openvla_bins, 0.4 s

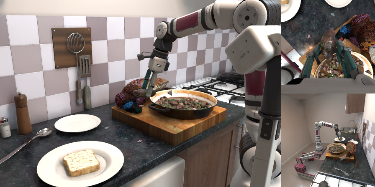R 31 -14 1012, -29 90 33, -11 -37 92, 48. Camera 1370, 0 -96 -29

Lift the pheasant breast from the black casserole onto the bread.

81 146 71 128 112 122 91
